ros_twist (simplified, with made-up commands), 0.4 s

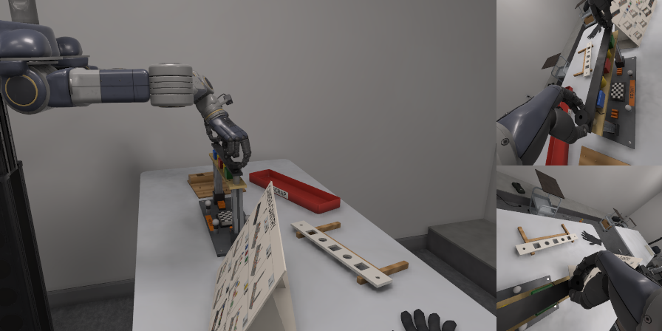R 551 -86 1025, 0 0 -100, 67 -75 0, 27, tips 16 25 124, 24 67 125, 6 67 125, -10 40 64, -21 39 57. L 548 264 1026, 0 1 -100, -66 75 0, 28, tips 14 -25 124, 25 -67 126, 6 -68 125, -10 -40 63, -21 -39 57. Base. Camera 334 -1144 1340, 22 93 -29, 97 -24 -2

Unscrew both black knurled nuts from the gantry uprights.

right_twist: {linear: {x: -0.001, y: -0.002, z: 0.000}, angular: {x: -0.01, y: 0.01, z: 1.36}}
right_gripper: {position: 0.012}
right_thumb: {thumb_x: 0.000, thumb_y: 0.000, thumb_z: 0.000}
right_index: {index_x: 0.000, index_y: 0.000, index_z: 0.000}
right_middle: {middle_x: 0.001, middle_y: -0.004, middle_z: 0.002}
right_ring: {ring_x: 0.000, ring_y: 0.000, ring_z: -0.011}
right_little: {little_x: 0.000, little_y: 0.001, little_z: -0.006}
left_twist: {linear: {x: -0.002, y: -0.002, z: 0.001}, angular: {x: 0.01, y: 0.00, z: 1.36}}
left_gripper: {position: 0.013}
left_thumb: {thumb_x: 0.003, thumb_y: -0.007, thumb_z: -0.003}
left_index: {index_x: -0.001, index_y: 0.005, index_z: -0.002}
left_middle: {middle_x: -0.001, middle_y: 0.003, middle_z: -0.001}
left_ring: {ring_x: 0.000, ring_y: 0.000, ring_z: -0.006}
left_little: {little_x: 0.001, little_y: -0.003, little_z: -0.007}
cmd_vel: {linear: {x: 0.000, y: 0.000}, angular: {z: 0.000}}
